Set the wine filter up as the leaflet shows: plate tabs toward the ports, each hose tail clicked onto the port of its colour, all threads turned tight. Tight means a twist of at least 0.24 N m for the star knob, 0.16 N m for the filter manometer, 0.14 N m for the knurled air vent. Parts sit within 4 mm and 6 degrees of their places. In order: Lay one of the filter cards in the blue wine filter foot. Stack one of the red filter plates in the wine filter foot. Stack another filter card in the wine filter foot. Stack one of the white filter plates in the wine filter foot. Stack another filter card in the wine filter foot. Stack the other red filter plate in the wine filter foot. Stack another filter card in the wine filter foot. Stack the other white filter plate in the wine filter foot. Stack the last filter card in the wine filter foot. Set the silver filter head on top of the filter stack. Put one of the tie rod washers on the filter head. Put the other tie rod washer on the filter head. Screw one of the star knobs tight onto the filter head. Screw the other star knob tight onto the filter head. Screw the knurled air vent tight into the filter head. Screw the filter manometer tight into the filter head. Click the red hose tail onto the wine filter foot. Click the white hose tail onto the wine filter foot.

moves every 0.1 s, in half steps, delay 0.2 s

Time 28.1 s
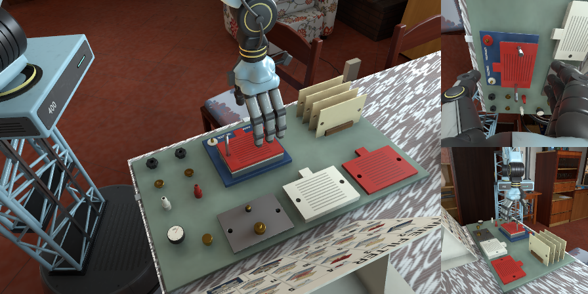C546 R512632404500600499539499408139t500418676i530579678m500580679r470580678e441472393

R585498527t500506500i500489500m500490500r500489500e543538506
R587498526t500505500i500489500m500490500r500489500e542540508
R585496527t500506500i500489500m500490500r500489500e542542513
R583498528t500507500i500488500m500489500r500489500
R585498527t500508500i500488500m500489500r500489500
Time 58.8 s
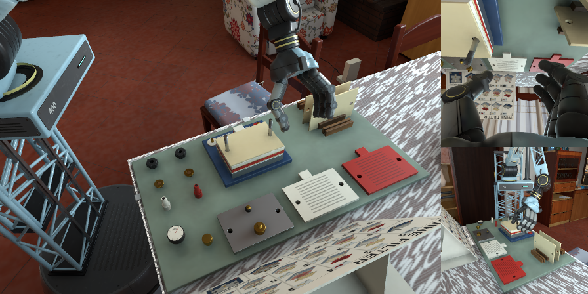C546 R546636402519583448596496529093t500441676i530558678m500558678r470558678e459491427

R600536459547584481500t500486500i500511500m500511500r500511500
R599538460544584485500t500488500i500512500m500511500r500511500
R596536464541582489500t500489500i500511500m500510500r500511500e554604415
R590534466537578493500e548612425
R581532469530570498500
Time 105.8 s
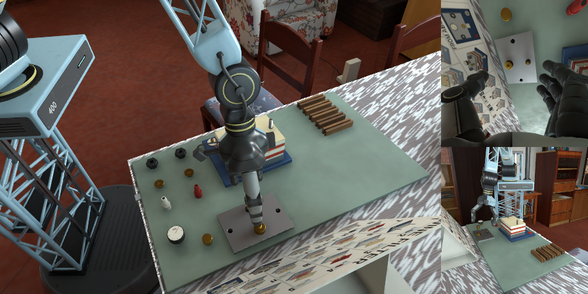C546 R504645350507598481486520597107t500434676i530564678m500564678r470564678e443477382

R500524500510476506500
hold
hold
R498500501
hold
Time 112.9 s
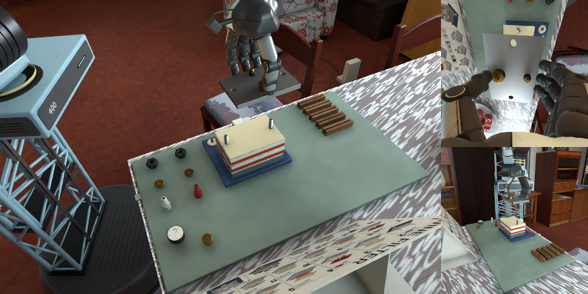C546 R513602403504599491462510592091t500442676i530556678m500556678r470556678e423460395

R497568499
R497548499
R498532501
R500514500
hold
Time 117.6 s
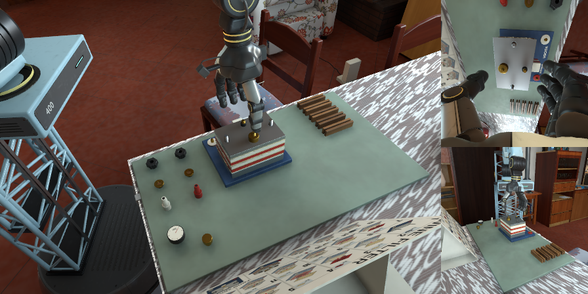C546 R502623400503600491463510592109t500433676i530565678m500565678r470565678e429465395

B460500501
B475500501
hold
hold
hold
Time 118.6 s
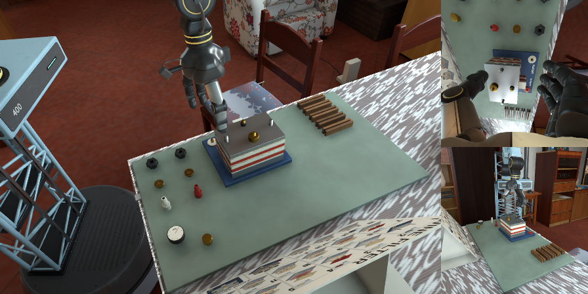C546 R483623401504600491463510592109t500433676i530565678m500565678r470565678e409465396

Rt500491502i500524497m500512501r500524497
Rt500482502i500544489m500520501r500548486
Rt500478499i500544483m500520499r500547481
Ri500531485r500531485
Rt500491498i500515490m500506499r500513491
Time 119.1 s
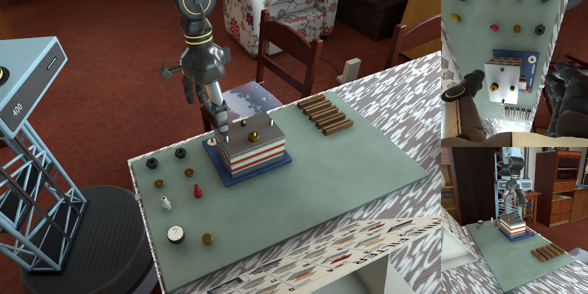C546 R483623401504600491463510592138t500420678i530598673m500581679r470600672e409465396

Rt500496499i500509494r500507494
Ri500506495
R500494500500502500500t500502500m500498500
R499468498500508500500t500506500m500494500
R496442497501522497500t500509500m500491500
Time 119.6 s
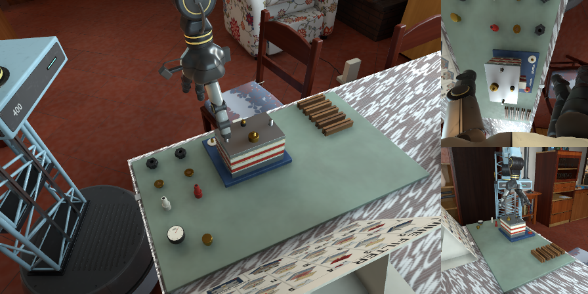C546 R483622401504600491463510592152t500407676i530623658m500591678r470624657e409465396

R491442495503552496500t500510500m500490500
R486464494504580494500t500510500m500490500
R487486491504596494500t500509500m500489500
R486492489504600494500t500507500m500489500
R483496488504600496500t500506500m500489500
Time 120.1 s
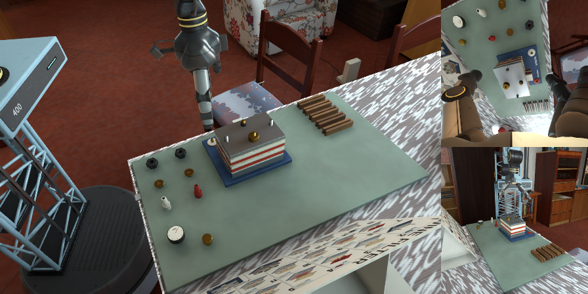C546 R482612400504600491504509600133t500421676i530624657m500576678r470624657e402460399

R483498488504598494500t500506499m500489500
R484498490504598494500t500507499m500489500
R484496490504598494500t500508499m500489500
R486496489503598496500t500508500m500488500
R484496490503598496500t500508500m500488500
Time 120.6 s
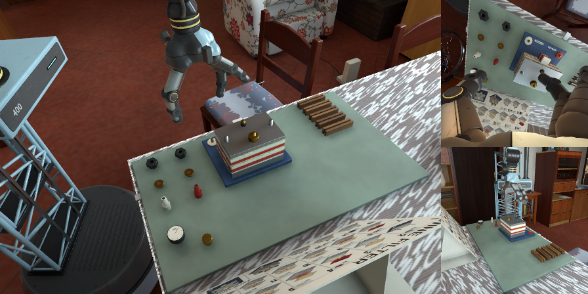C546 R477611397502600493580502560106t500430676i530624657m500560678r470624657e399458405

R484496490502598495500t500509500m500488495
R484496490502600495500t500509500m500489490
R484498490503600496500t500510500m500489485
R486498489503598496500t500510500m500490486
R484496490501598497500t500509498m500490491
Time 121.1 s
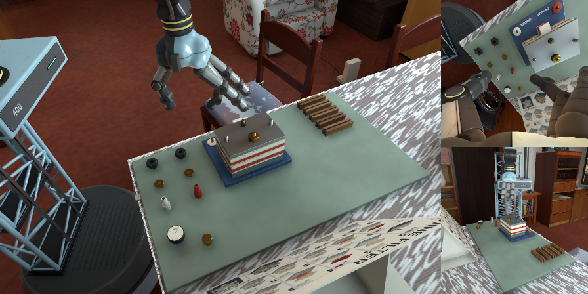C546 R473610395501600495597498476076t500441676i530624657m500541671r470624657e397457411

R484496490501598497500t500510494m500496497
R485496492501598497500t500511489m500497499
R486496489501598497500t500511485m500497500
R484496490501600497500t500510487
R484498490499600498500t500510492m500498500
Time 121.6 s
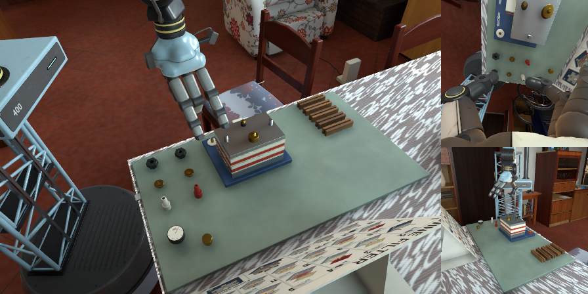C546 R470610392500600497544497410050t500458669i530624657m500531660r470624657e395456417

R484498490499598498500t500503501i500498502m500493497r500498502
R485496492499598498500t500495504i500501500m500500499r500501500
R484496490499598498500t500497499m500501500
R486502489499598498500t500501498
R486526489500598500500t500504497
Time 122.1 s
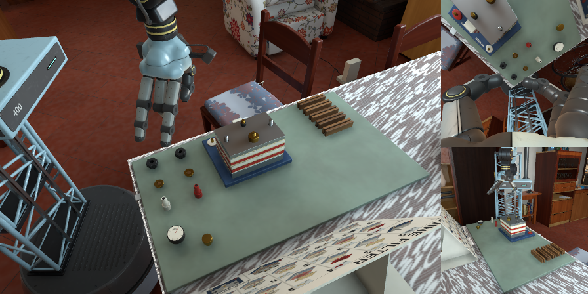C546 R465609390499600498458498409038t500464661i530625657m500526659r470625657e394456423

R487554491500592500500
R490590494500564500500
R494616496500534500500t500503500
R496630497
R499630498499502498500
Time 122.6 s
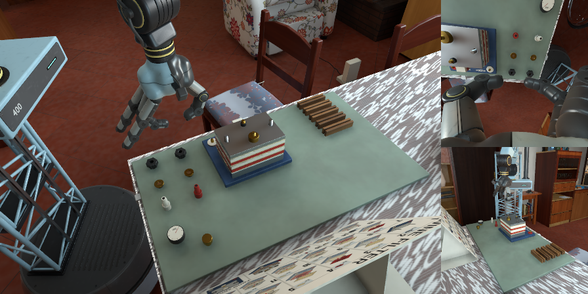C546 R462622388498600499408498460038t500467658i530624658m500528660r470625656e402462431

R498618501
R497600499
R500574500
R500550500
R501524502
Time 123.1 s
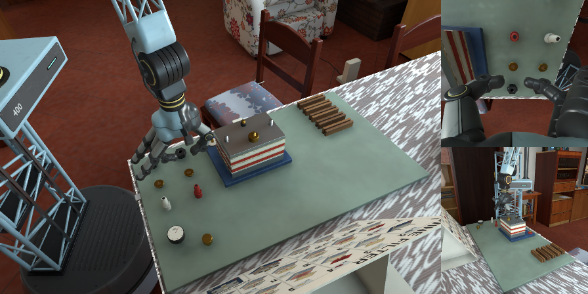C546 R462651388498600498407497463036t500469658i530624658m500528660r470625657e425478426

R500508500
hold
R498498501500500500500
R500498500
hold
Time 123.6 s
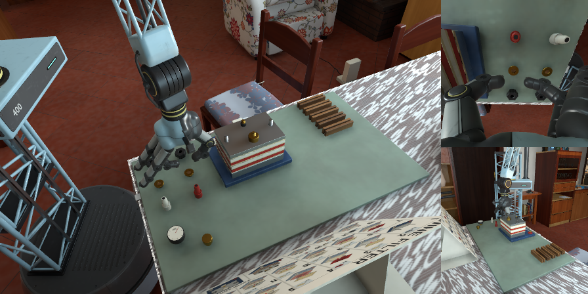C546 R462656388498600499407498463036t500469658i530624658m500528660r470625657e430482423

R500512500
R497532504
R498548505501500502500
R497548504
R498538501
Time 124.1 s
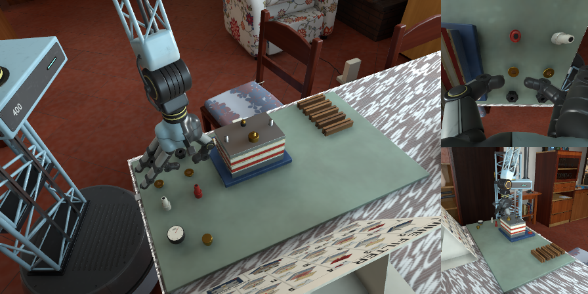C546 R462660388498600498407498463036t500469658i530624658m500528660r470625657e432484422

R498528501
R500518500
hold
hold
hold
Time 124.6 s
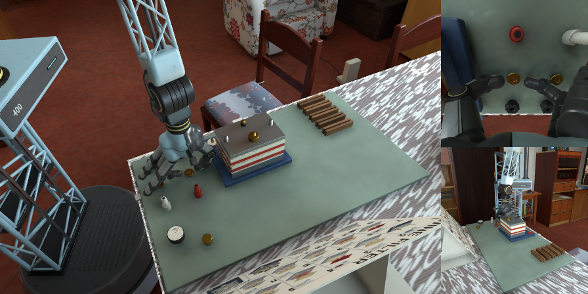C546 R462668389497600499407497462036t500469658i530624658m500528660r470625657e438490418

hold
Rt500501500i500501499m500499501
Rt500505500m500495501
Rt500508500m500492500
Rt500510500m500495500
Rt500503500m500495500
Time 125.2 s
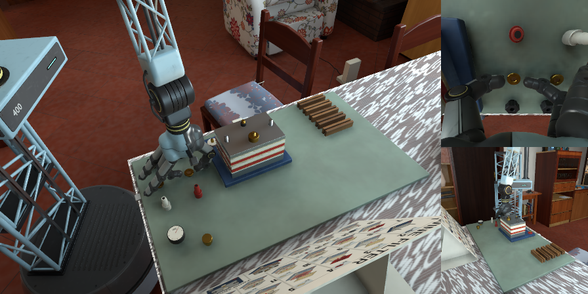C546 R462668389498600499407497463032t500471658i530623658m500526661r470625657e438490418

Rt500502500m500495500
Rt500501500
Rt500498499m500499499
R500502500t500500498i500500499m500497498r500498502
Rt500501498i500496503m500495497r500494505
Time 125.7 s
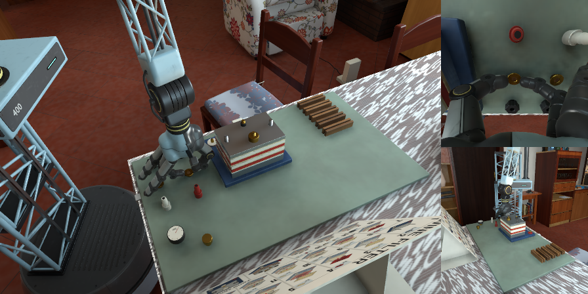C546 R462668389498600499407497463020t500477659i530623659m500520661r470625657e438490418

R500498500i500493506m500496498r500492507
R500488500t500504499i500494505m500495499r500492506
R500478500i500496503r500492506
R500466500m500495498r500492506
R500456500500498500500i500498502r500492505
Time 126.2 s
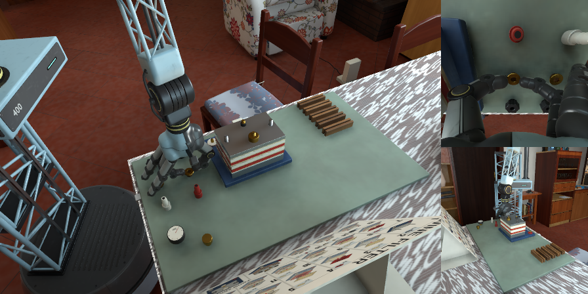C546 R462667389498600499407497463020t500476658i530614666m500519660r470617664e437490418

R500426500500494500500i500498501r500492505
R505400502500488500500
R530390507500482500500r500494503
R557400512498478501500
R586418516499478503500r500495503
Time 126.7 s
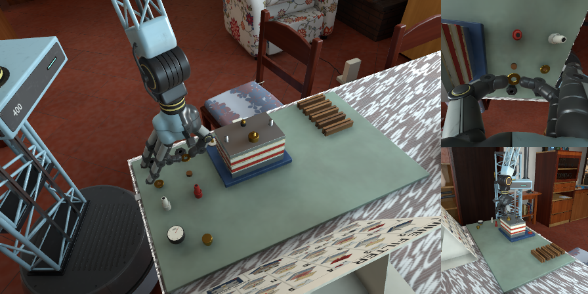C546 R462649389498600499409498458020t500476658i530607671m500519661r470606671e427479424

R599434520499480503500
R598450518500482500500
R585466518500484500500
R556492510500490500500
R529516505
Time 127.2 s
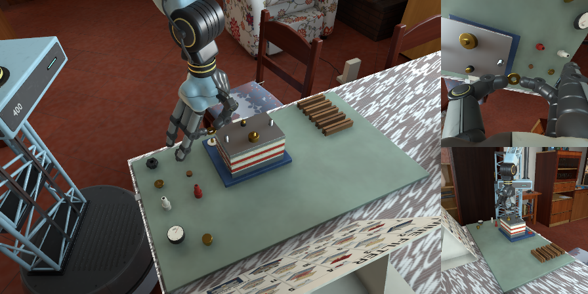C546 R484631393498600498418497442020t500476658i530605672m500519661r470601674e420475434

R510522502500498500500
R503508501
hold
hold
hold
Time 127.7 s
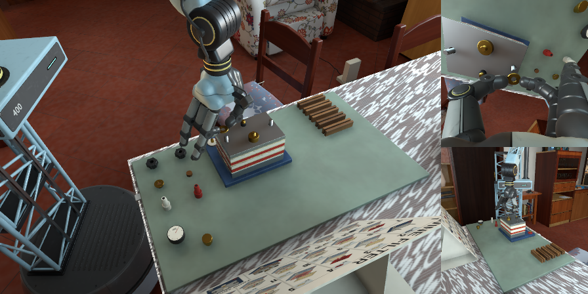C546 R489633394497600498420497440020t500476658i530605672m500519661r470600674e424479435

R507510492
R513518485503500501500
R512526488
R504524494
R498524501
R500524500
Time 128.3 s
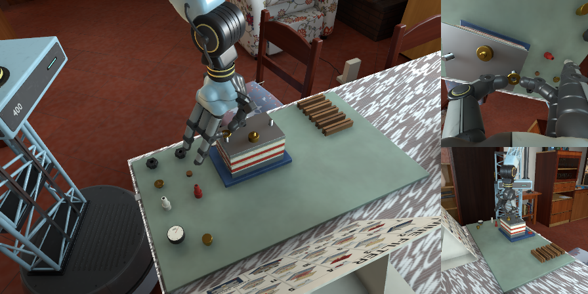C546 R491636392497600499420497440020t500476658i530605672m500519661r470600674e427481433

R502518499
R500506500
hold
hold
hold
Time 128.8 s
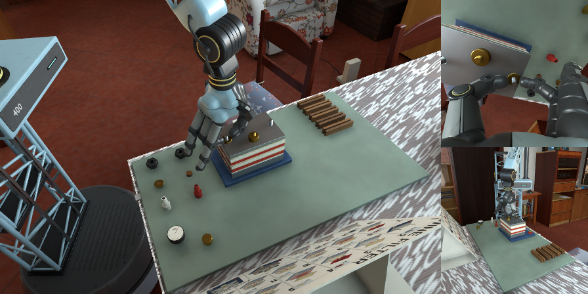C546 R491640392497600499420497439019t500477658i530605672m500519660r470600674e430484432

Rt500501499i500503498m500497498
Rt500501500i500501500m500499500
Rt500499500m500501500
hold
Rt500498500i500500501m500502500
Rt500498500m500503500r500502499
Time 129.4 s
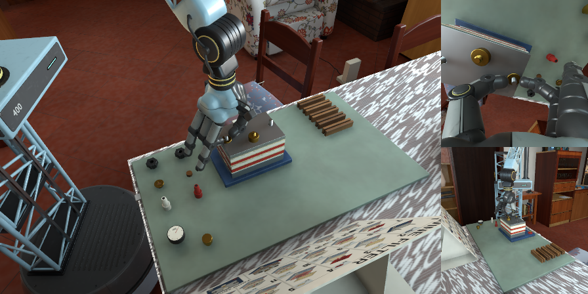C546 R491640392497600499420497440020t500476658i530605672m500519661r470600674e430484432

Rt500495500i500505497m500506500r500507496
Rt500493500i500513492m500508500r500515490
Rt500495500i500514490r500516490
Ri500508494r500515489
Ri500505496r500511492
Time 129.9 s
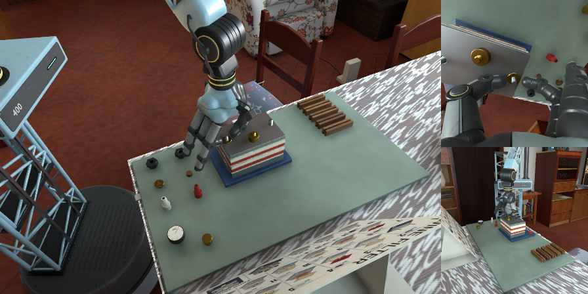C546 R491640392497600499420497440030t500472658i530610669m500525661r470607670e430484432

Ri500505496r500507494
Ri500505496
Ri500505496r500502498
R500492500i500505495
R500478500i500504496
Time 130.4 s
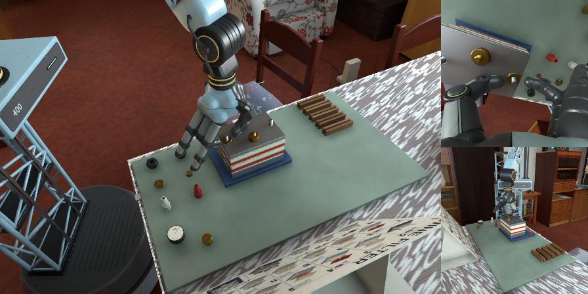C546 R491640392497600499420497440037t500469658i530619662m500529661r470623658e430484432

R485470496i500504496
R459476489
R429498482
R403520475
R387536471
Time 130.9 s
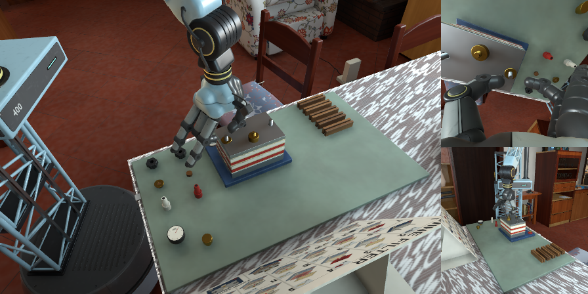C546 R488636391497600499420498440037t500469658i530621661m500529661r470624657e426480432

R383540471
R385540470497500499500
R386540472
R394540475
R409540478
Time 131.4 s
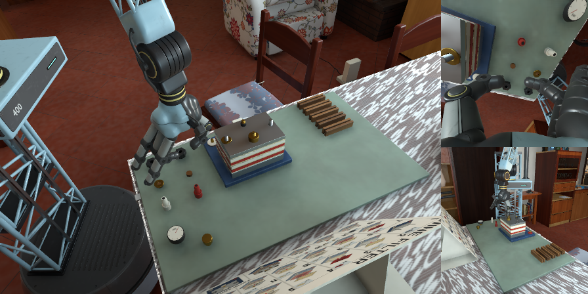C546 R461644385498600499421498439037t500469658i530621660m500529661r470624657e421474422

R436540483
R464540491
R487530497
hold
R498502501
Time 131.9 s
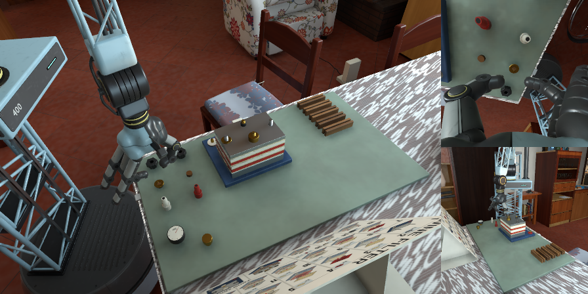C546 R441654380498600498421497439037t500469658i530621660m500529661r470624657e423474405

hold
hold
R500522500
R499542503
R498552501i500505496
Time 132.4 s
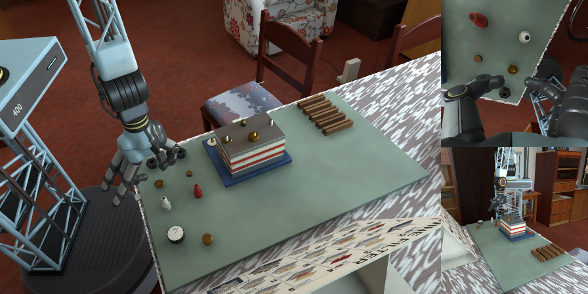C546 R441656380498600498421497439037t500469658i530621660m500529661r470624657e424475403

R500544500
R498532501
R501524502i500501499
R500512500
R500504500
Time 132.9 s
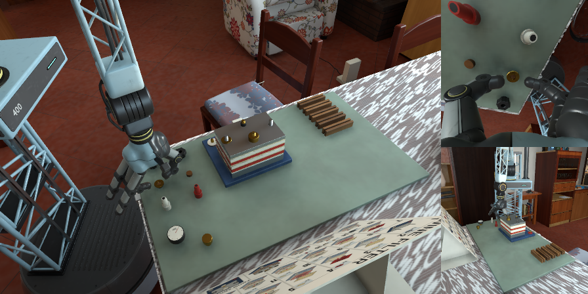C546 R441666380498600498421497439037t500469658i530625657m500529661r470624657e431483394

hold
hold
Rt500504500m500496500
Rt500507500m500492500
Rt500510500m500489500
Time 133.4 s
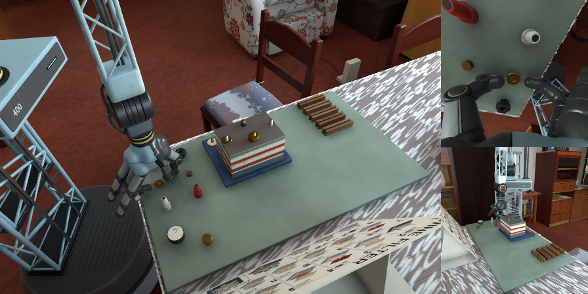C546 R441668380498600498421497439037t500469658i530625657m500529661r470624657e432485391

Rt500500499i500499501m500498498
Rt500502498i500495504m500496497r500494505
Rt500499500i500499500m500497500r500501500
Rt500503500i500501499
Rt500504501
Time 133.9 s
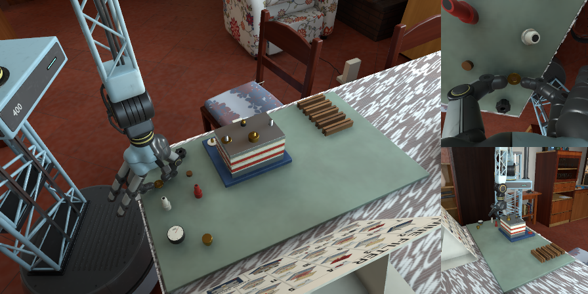C546 R441668380498600498421497439022t500475657i530622659m500521659r470622659e432485391

Rt500502500m500499500
Rt500501499i500498502m500496498r500498501
Rt500502498i500493506m500494497r500493506
Ri500493506r500493506
R500494500t500504498i500492506m500494497r500492506
R500484500i500492506r500492506
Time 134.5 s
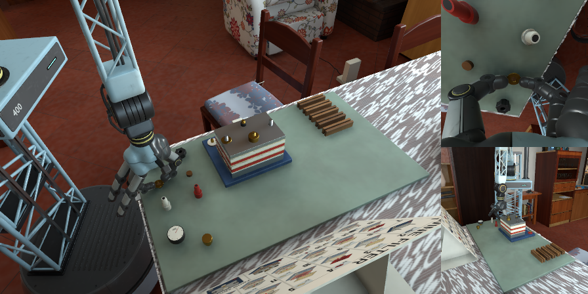C546 R441668380498600498421497439019t500476658i530623659m500519660r470622659e432485391

R500470500i500492506r500492506
R498460501i500492505r500492505
R500438500500494500500i500492505r500492505e456450546
R500408500500482500500i500493504r500492505e428430562
R511388504500470500500i500493504r500493504e412422570
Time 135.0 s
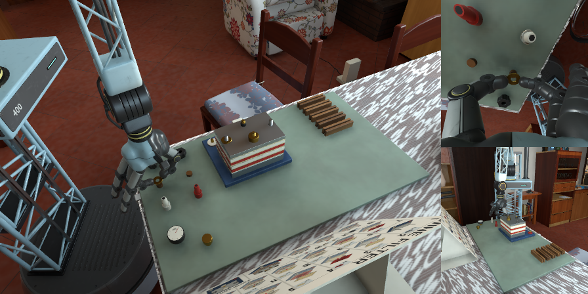C546 R441663380498600498420498439019t500476658i530611668m500519660r470610668e428480396

R530390512500464500500e416434573
R558410518501462502500e440458563
R591442526499462503500e479490553
R614468533499462503500e514514542
R626484538498462501500
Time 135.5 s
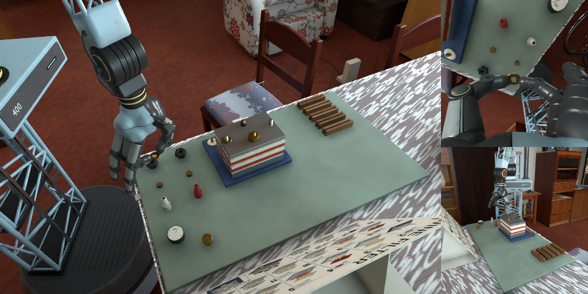C546 R446638382500600498437499422019t500476658i530602673m500519660r470601673e410464411

R627488540500464500500
R624488539502464499500
R626486538502464499500
R625486536501464497500
R624486539499464498500
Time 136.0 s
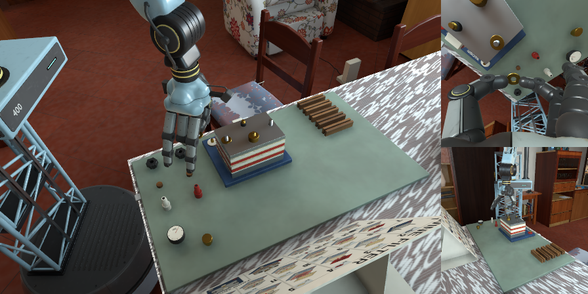C546 R476633391499600498465497406019t500476658i530601673m500519660r470601673e416470420

R623488537499466498500
R619490537502466499500
R605494533502468499500
R581502524501474497500
R548520516501480497500
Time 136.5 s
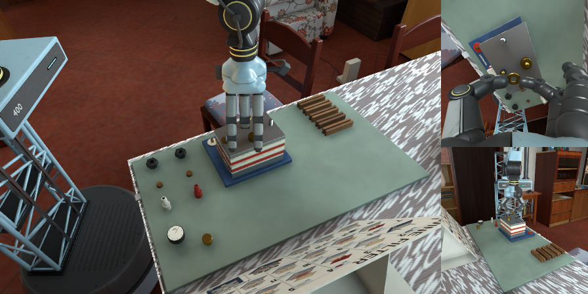C546 R508629400499600497496497400019t500476658i530601673m500519660r470601673e428480422

R521526505501486497500
R504518500
hold
hold
hold
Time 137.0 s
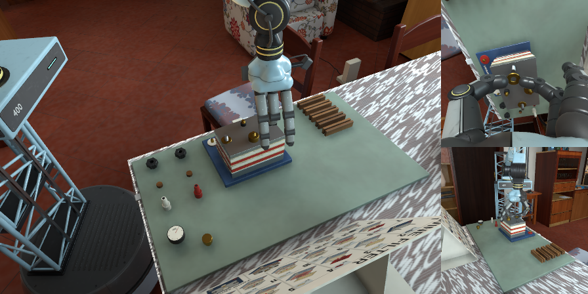C546 R520633404500600497513497401019t500476658i530601673m500519660r470601673e435487422

R512510501498500501500
R521518501499500503500
R517524503499500503500
R506524499
R500524500
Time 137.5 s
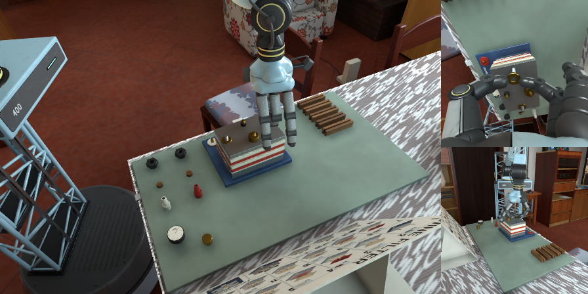C546 R521634404500600497512497401019t500476658i530601673m500519660r470601673e436489422

R500524500
R500518500
hold
hold
hold
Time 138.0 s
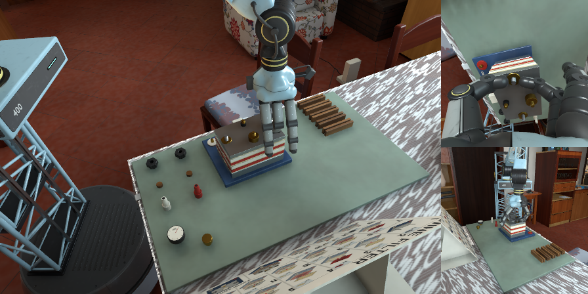C546 R522640404499600497512497401019t500476658i530601673m500518660r470601673e439493422

hold
Rt500502499m500497499
Rt500499500m500499500
Rm500501500
hold
Rt500498500i500503498m500503500r500503498
Rt500495500i500513492m500507500r500513492
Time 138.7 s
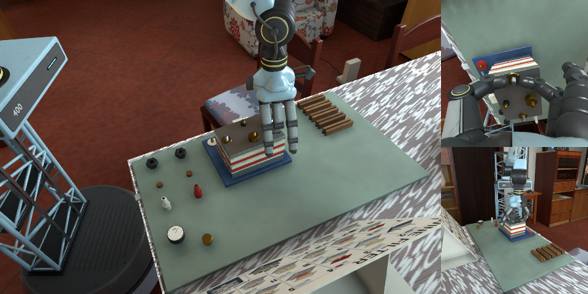C546 R522640404500600497512497401020t500476658i530601673m500518660r470601673e439493422

Rt500493500i500516490m500509500r500518489
Rt500495500i500515490r500517488
Ri500512491r500511491
Rr500505495
Ri500505496r500503497
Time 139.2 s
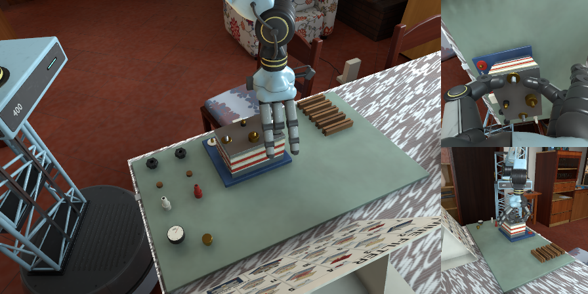C546 R522640404500600497512497401034t500470658i530616664m500527660r470618663e439493422

Ri500502498r500503498
R500492500
R500476500r500505496
R500460500i500503497r500506495
R500456500
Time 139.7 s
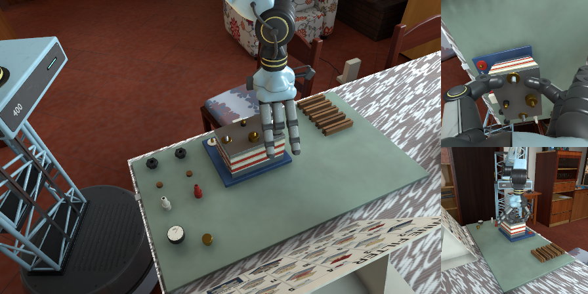C546 R522640404500600497512497401036t500469658i530623659m500528660r470619662e439493422

R500466500
R500482500
Ri500504496
hold
hold
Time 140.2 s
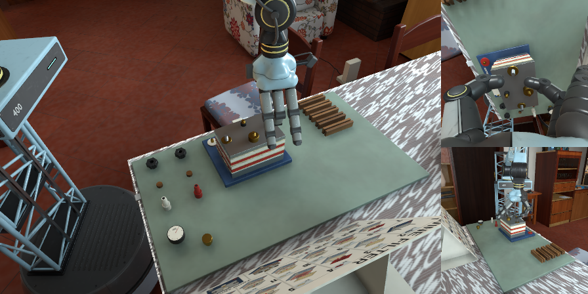C546 R522631404500600497512497401036t500469658i530622660m500528660r470623659e436489422

Ri500504496
hold
R499500503
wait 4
Rt500493507m500507506
Rt500477517m500526517
Rt500457520m500548519
